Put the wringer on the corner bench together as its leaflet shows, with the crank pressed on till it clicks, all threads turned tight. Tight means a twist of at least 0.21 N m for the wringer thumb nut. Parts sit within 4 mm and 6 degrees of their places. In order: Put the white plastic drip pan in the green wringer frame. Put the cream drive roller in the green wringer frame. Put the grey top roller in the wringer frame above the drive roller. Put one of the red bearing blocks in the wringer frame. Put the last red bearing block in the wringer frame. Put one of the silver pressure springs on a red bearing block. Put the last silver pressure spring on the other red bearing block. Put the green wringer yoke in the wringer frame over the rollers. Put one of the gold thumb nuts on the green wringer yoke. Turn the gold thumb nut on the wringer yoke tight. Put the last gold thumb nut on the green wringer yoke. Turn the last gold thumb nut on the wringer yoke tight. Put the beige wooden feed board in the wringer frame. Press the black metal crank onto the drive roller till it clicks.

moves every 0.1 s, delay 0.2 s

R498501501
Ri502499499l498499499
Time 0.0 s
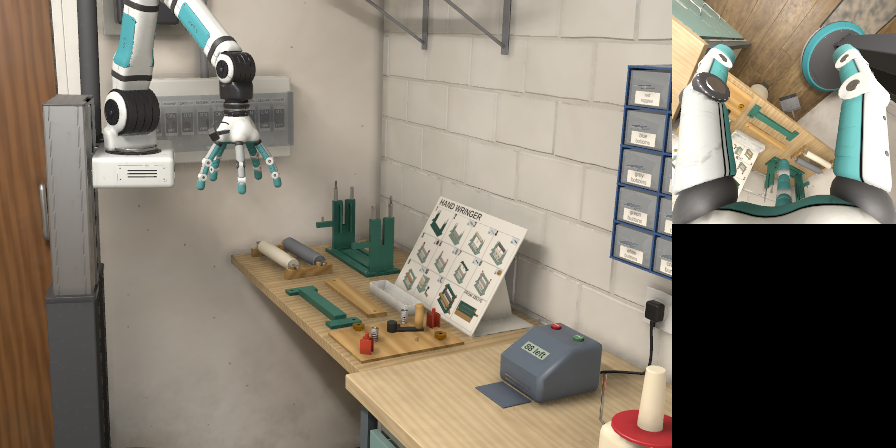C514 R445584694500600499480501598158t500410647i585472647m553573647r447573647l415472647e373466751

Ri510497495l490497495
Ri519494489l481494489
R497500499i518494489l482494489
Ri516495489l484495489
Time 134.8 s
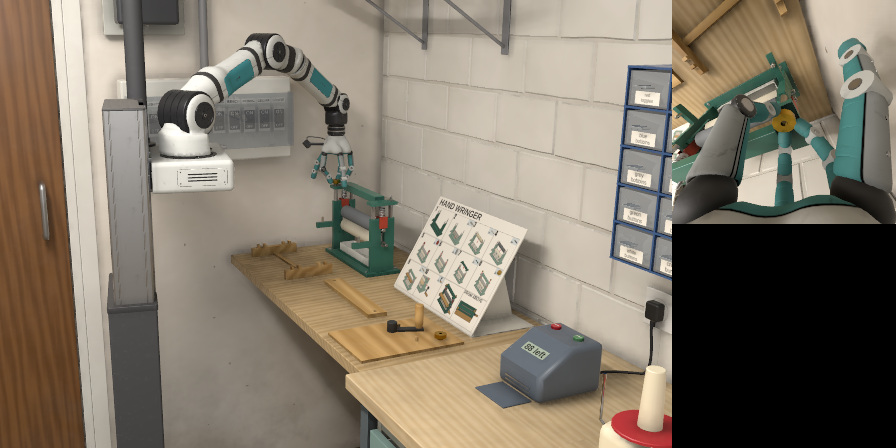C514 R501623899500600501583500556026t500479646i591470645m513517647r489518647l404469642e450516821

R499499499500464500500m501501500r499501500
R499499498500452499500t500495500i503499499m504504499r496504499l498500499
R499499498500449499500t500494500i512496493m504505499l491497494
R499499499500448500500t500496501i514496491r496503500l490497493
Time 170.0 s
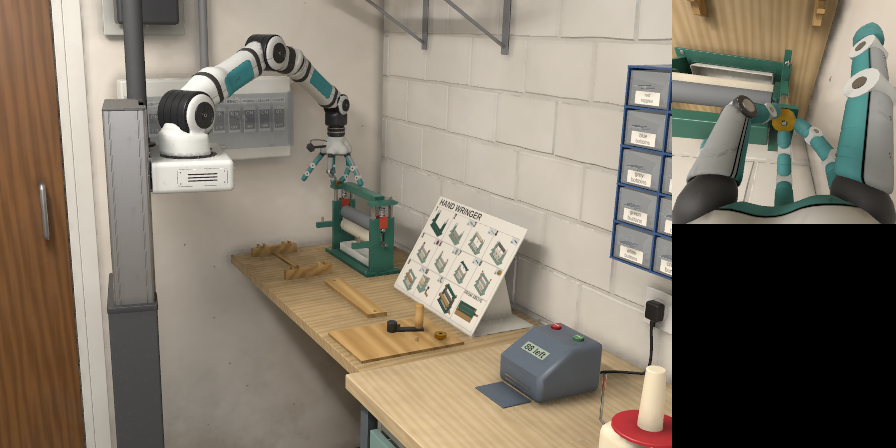C514 R501624899500600500547500588022t500481645i600467639m512515646r489516645l401468640e450517821

R500498498501521501500t500501500i503499498m499499500r501499500l498499499
Rt500499500m501500500r500500499
R499498498500500500500m500501500r500500499
R499498499500489499500t500500499m500501499r499501499
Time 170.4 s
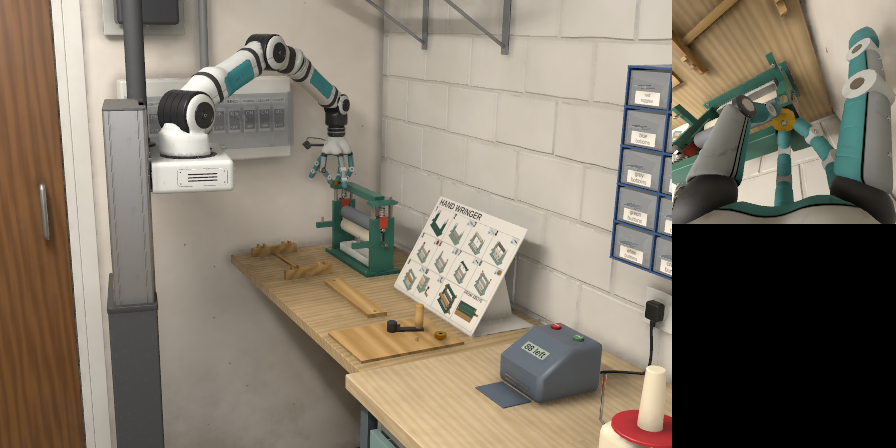C514 R501624899500600501583500556025t500480646i600468640m513515647r488517646l402468641e450517821

R499499499500469499500t500499499r499501500
R499499498500454500500t500496499m502503499r497504500
R499499498500449500500t500494500i505498496m503505500r496505501l495498496
R499499499500448500500i508497493m503506500r497504501l493498495
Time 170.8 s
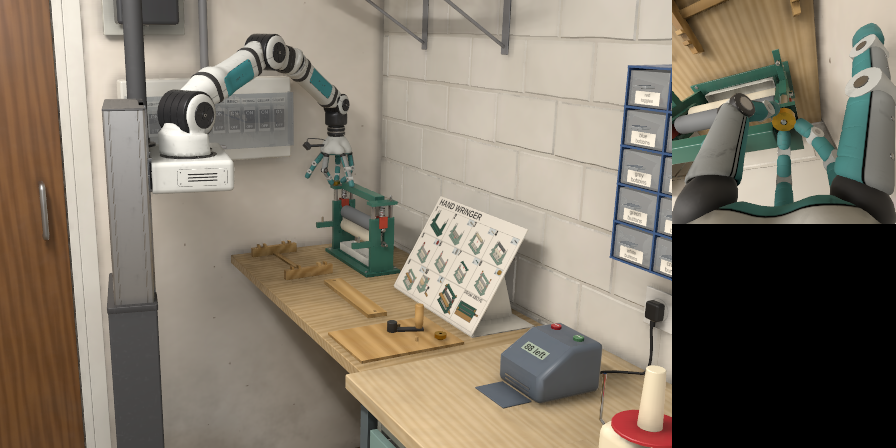C514 R501624899500600501561499579028t500478646i601467639m514517646r487518645l400468640e450516821

R499499499500448500500t500497501i509497493m502504501l492497493
R499499498500449499500t500501501i508498493m499499501r500500501l490497491
R499498498500449499500t500503501m498497501r502497501
R499498499500452500500t500504500m497496500
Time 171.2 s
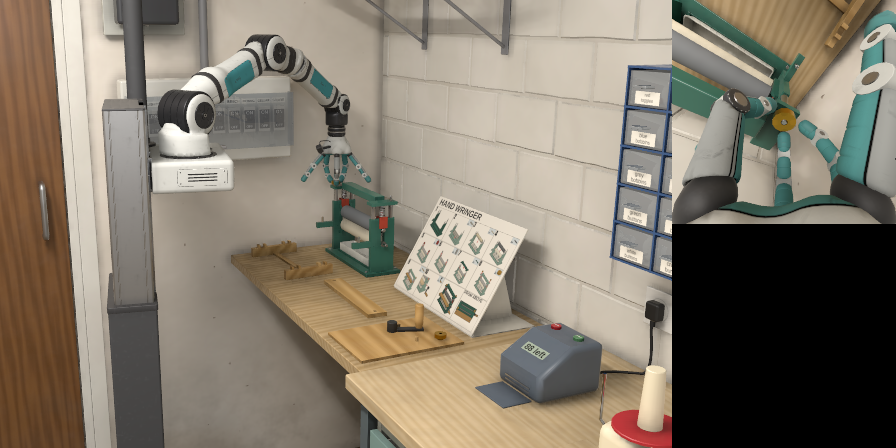C514 R501624899500600501486499599039t500472646i610464632m517522646r484522646l394465635e450517821

R499499499500471500500t500505500m496495500r503496500
R499499498500490500500t500505500r503495500
Rt500507497i503499497m495494497r504494497l502500502
Rt500518490i501500499m490486491r510486491l504501504
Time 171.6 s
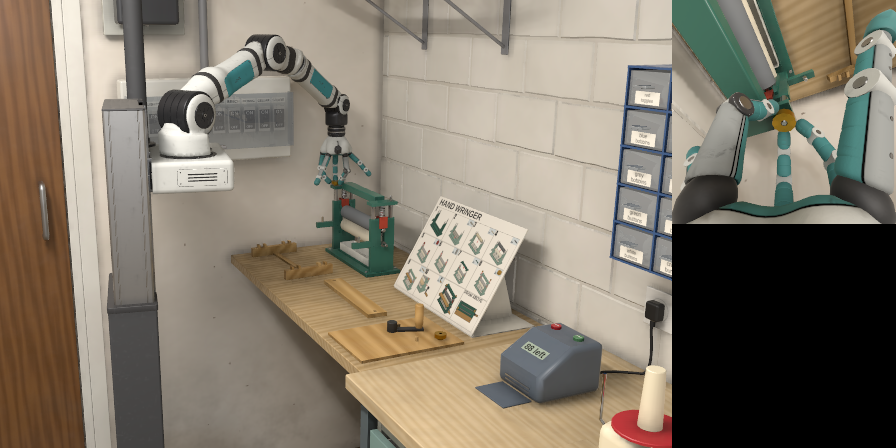C514 R501624899500600500436500577030t500477647i609465633m513518647r486519647l387463629e450517821

R500499499500504500500t500512494i495501504m493491494r507490494l506502505
R499498499500523500500t500508496i494502505m495493496r506493496l506502505
R499498499501542500500t500511494i495501504m492491494r507491495l506502505
R499498498501550500500t500514492i497501502m490490492r508489493l506502505
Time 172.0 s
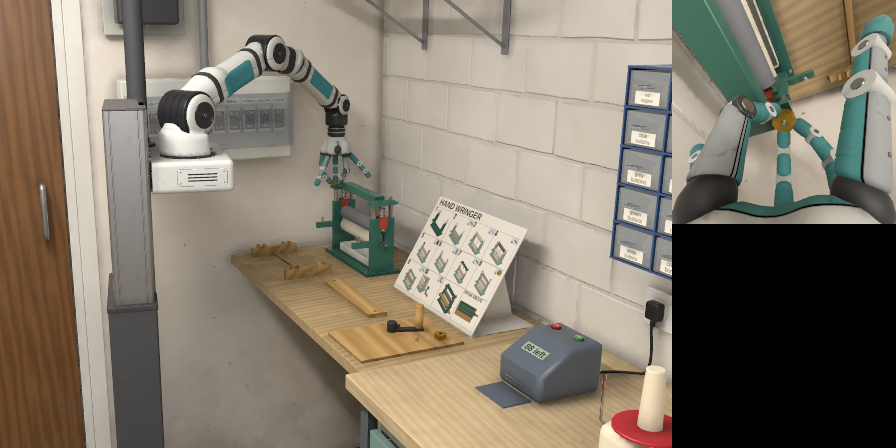C514 R501624899500600500441500581023t500481645i605466636m512515646r488517646l392465633e450517821

R499498498500551500500t500515491m489489492r508488492l506502504
R499498499500551500500l506502504
R499497499500552500500i497501502r508487492l506502504
R499497499500552500500t500516491i496501502m489489491l507502504
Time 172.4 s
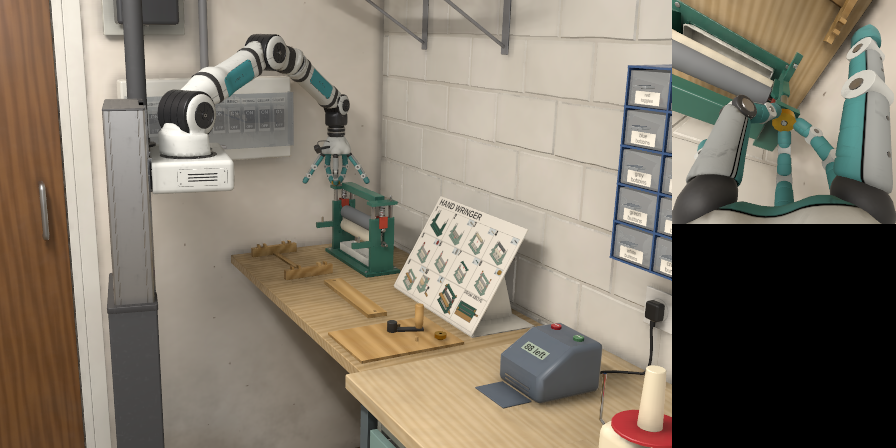C514 R501624899500600500513500599023t500481645i600467640m512515646r489516646l399467638e450517821

R499498499500551501500t500515492m489489492l505501503
R499498498501538501500t500507497i500501500m495495497r504494497l502500501
R500497498501518500500t500500499i503499498m501500500r501500500l497499498
Rt500499500r500501500
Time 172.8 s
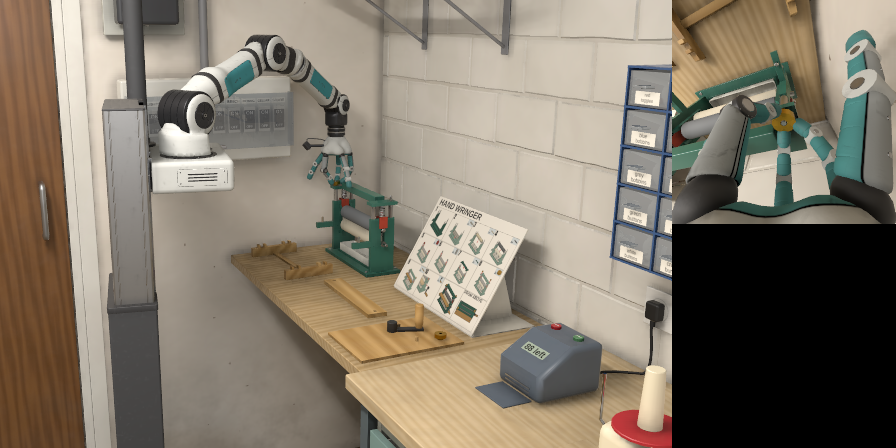C514 R501624899500600500578500563023t500481645i596468642m512515646r488516646l404469642e450517821

R499498499500499500500m500501500
R499498499500485500500t500500499r499501499
R499499498500464500500t500499499i501500500m500502499
R499499498500452500500t500496500i502499499m503505500r497504500l498499499
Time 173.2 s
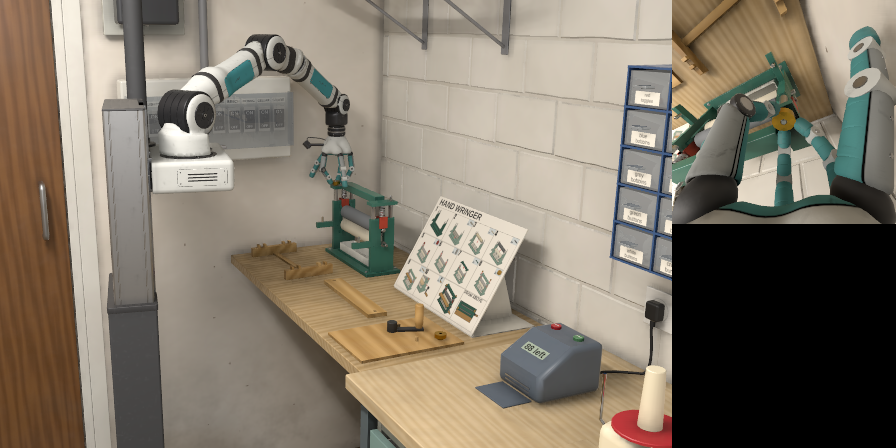C514 R501624899500600500581500559027t500478646i599468640m514516646r488518646l401468640e450517821

R499499498500449499500t500494500i507498495m504505500r497504500l492497495
R499499498500448499500t500495501i507498495m503505501r497504501l490497493
R499499499500448500500i509497492l491497493
R499499499500449500500t500502501i508497493m498498500r501498501l493498494
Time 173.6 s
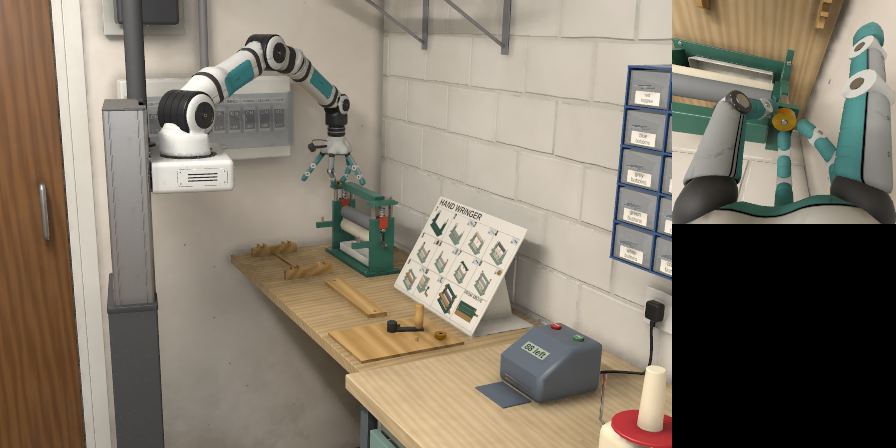C514 R501624899500600500522500598036t500473646i603466637m516520646r485521646l396466636e450517821

R499499498500449500500t500504500m497496500r502497500
R499498498500455500500t500505500m497496500r503496500
R499498498501475500500t500505500m497496500r503496500
R499499499501492500500t500504500i501500499m497497500r502496500
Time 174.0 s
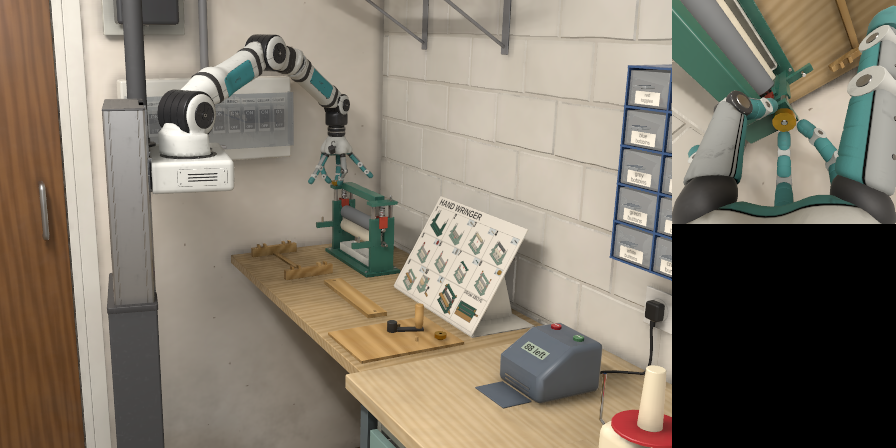C514 R501624899500600500447500585034t500475646i611464631m515520647r486520647l388464630e450517821

R500499499500499499500t500505498m497496498r503496498l500500499
R499499499500507499500t500512493i497501502m493490494r507490494l503501502
R499499499500527500500t500515491i494502505m491488492r509488492l506502505
R500498498500545501500t500510495i493503506m493492495r506491495l507502506
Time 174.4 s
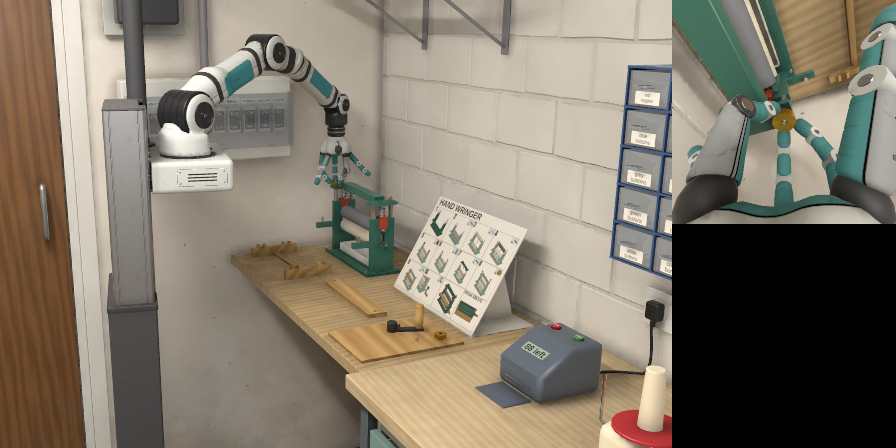C514 R501624899500600501436500577026t500479646i611464631m512517646r487517647l389464631e450517821

R499498498500551500500t500512494i495502504m491491494r506490494l505501504
R499498498500551500500t500516490i497501502m488488491r508486491l503501502
R499498498500551500500t500518489m487487490r509485490
R499498499500552500500l502501501
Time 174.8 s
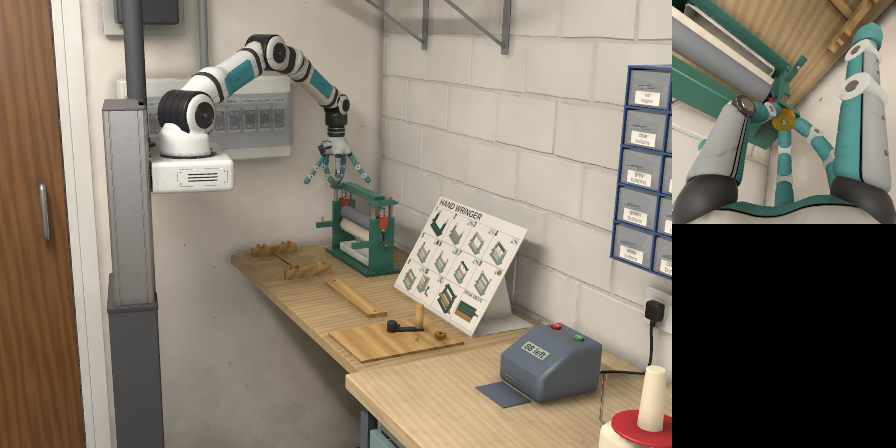C514 R501624899500600500497500600023t500481645i601467639m513515646r489517646l398466638e450517821

R499497499501552500500i502499499m487487489r509485490l503501502
R499497499501550500500t500513493m489491493r505488494l504501503
R499497499500534501500t500505498i501500499m494497498r501494498l501500501
R499497499500514501500t500499500i499501501m498502500r498499500l499500499
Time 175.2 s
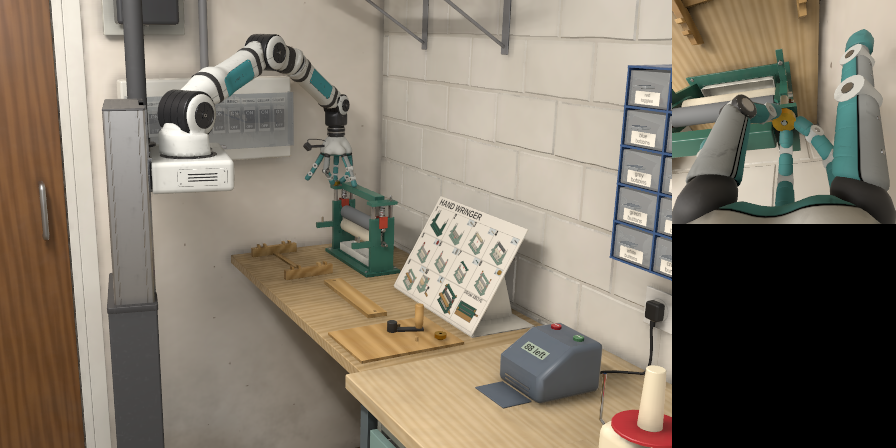C514 R501624899500600500569499573023t500481645i598468641m515513645r492517645l400468640e450517821

Rm498502500r498499500
R499498499501499499500m498503500r498500500l497499498
R499499498501482499500t500500499m499502499r498500499l496499497
R499499498500461500500t500499499i501499500m501503499r498502499l493498495
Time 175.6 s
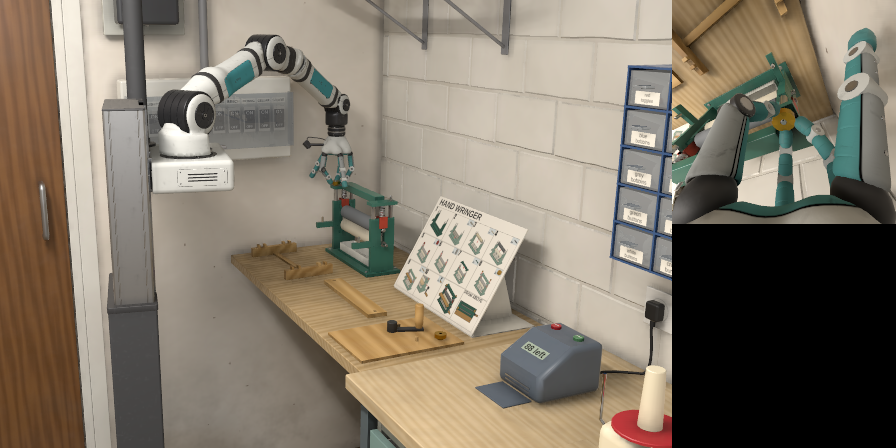C514 R501624899500600500583500556026t500478646i598468641m515514646r490518646l403469642e450517821

R500499498500450500500t500496500m503504500r497504500l498499498
R500499498500448500500r497504500
R499499498500448499500i501500499r498502500l500499500
R498499499500448499500t500498501i507498495m500503501r498501501l494498496
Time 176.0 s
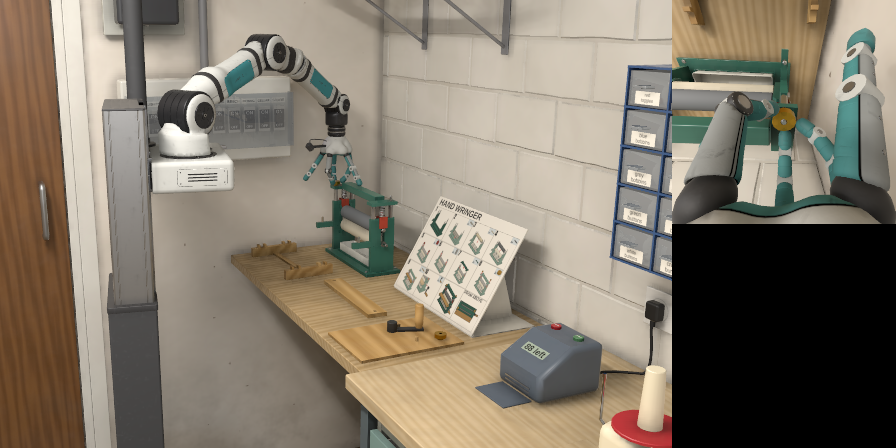C514 R501624899500600501536499593032t500476645i598468641m516518645r487521645l398467638e450517821

R499499499500449500500t500498501i506498496l492497493
R499500498500450500500i512496491m499503501r498501501l495499495
R499500498500466499500i507498494m500502500l496499497
R499499499500487499500t500499500i505498495l497499497
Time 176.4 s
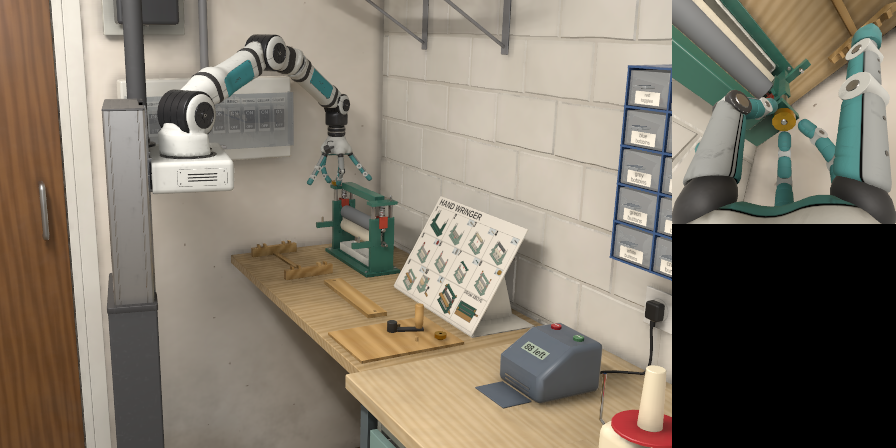C514 R501624899500600501459499591037t500473646i602467638m517521646r485522646l394465635e450517821

Ri506498495
Rt500499500l496499497
Rt500501500i504499496m499500500r500499500l493498494
Rt500504500m497497500r502496500
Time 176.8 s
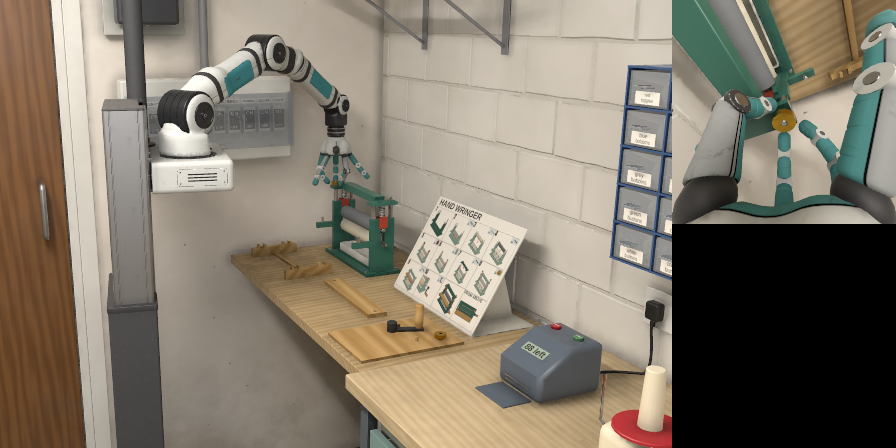C514 R501624899500600500441500581040t500472646i610464632m517522646r484523646l395466636e450517821

hold
Rt500505500m497496500r503496500
Rt500505500m497496500r503496500
Rm497496500r503496500
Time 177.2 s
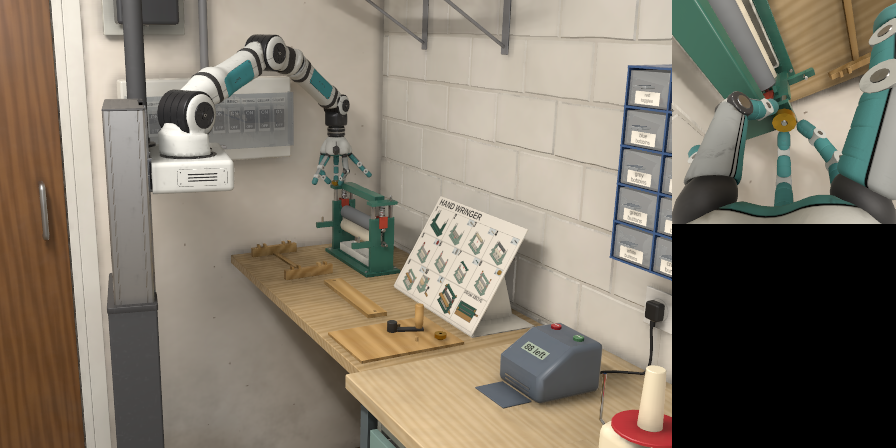C514 R501624899500600500441500581033t500476646i612464629m514520646r485520647l388464630e450517821

Rt500505500m497496500r503496500
Rt500499500m500500499r503496500
Rt500503498m498497498r502498498
Rt500513492i499500502m492489493r507490493l502500502
Rt500523486i497501503m488482488r511484488l505501504
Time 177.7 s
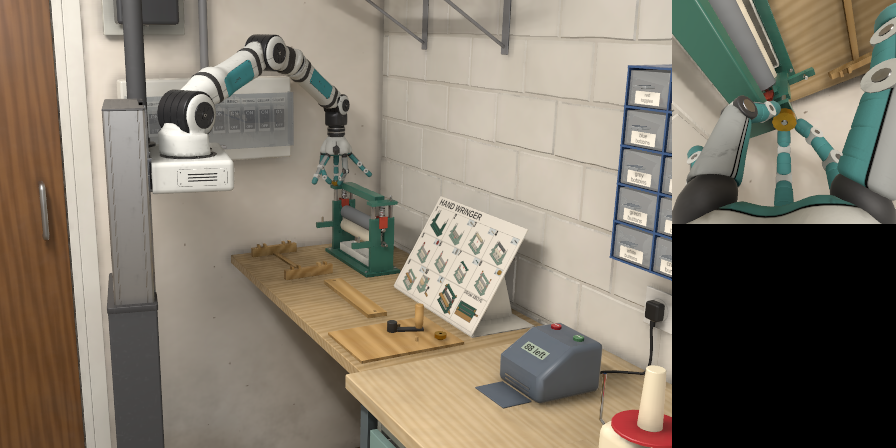C514 R501624899500600500441500581026t500479647i612464629m513518647r488516648l388464630e450517821

Rt500519490i494502505m490485491r510487491l507502506
R499498498500501500500i494502505l506502505
R499498498500509500500t500517491i494502505l506502505
R499498498500519500500t500517490i494502505r508487492l506502505
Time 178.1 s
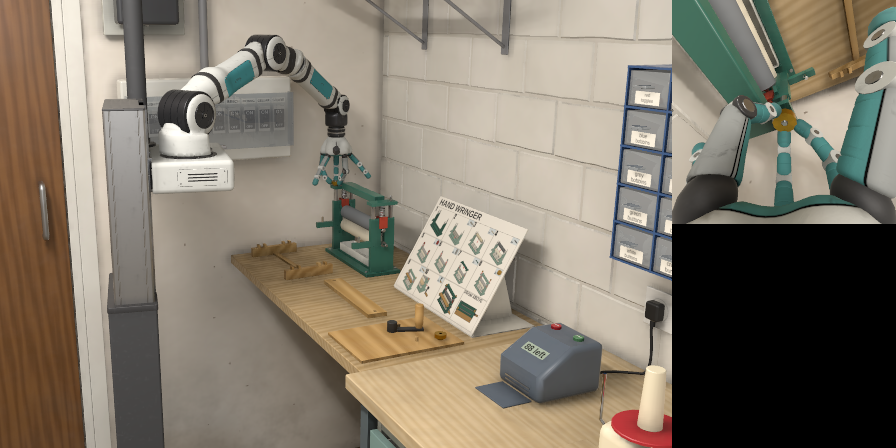C514 R501624899500600500441500581023t500481646i609465633m512517646r489515646l393465634e450517821

R499498498500523500500t500518489i494502504m489485490r508486491l506502504
R498498498501525500500t500521487i494502504m486484488r508483489
R498498498501526501500t500523485i494502504m483483486r507480488
R497498498500526501500t500524484i493502504r507479487l504502503
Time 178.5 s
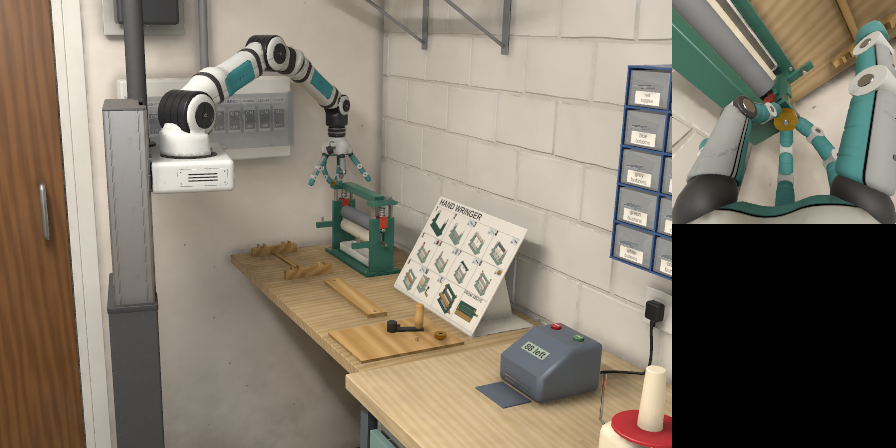C514 R502624899500600500465500594023t500481646i602467638m515516646r492517646l400467640e450517821

R497498498500525500500i493502504m481483485r506478487l506502503
R499498499500525500500i493502504m481485487r505477487l505502503
R500498499500517500500t501523485i494502503m483487488r505475486l502501501
Rt501523485m482489489r504474486l503501501
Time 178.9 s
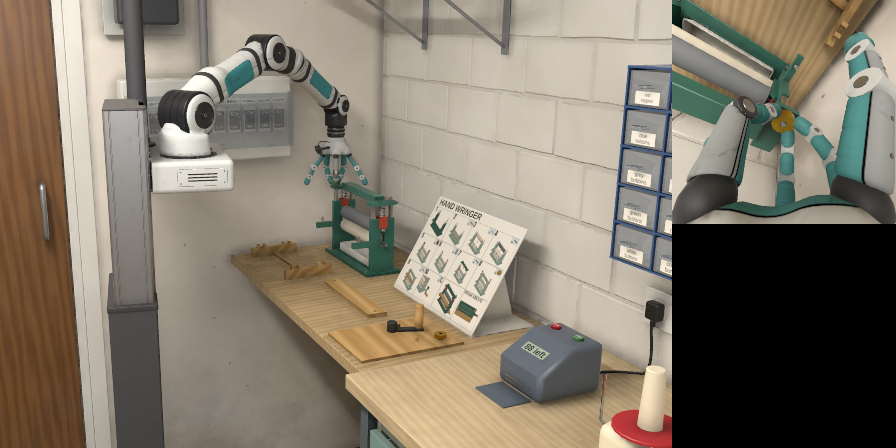C514 R501624899500600500503500600022t500482645i594469642m514512645r493519646l405469643e450517821

hold
Rt501523485m481490489r502473486
Rt501520487m484491490r506478487l502501501
Rt500509495m493496496r502491496l500500501
Rt500499500m501500500r500500501l499500500
Rm500501500r499500500
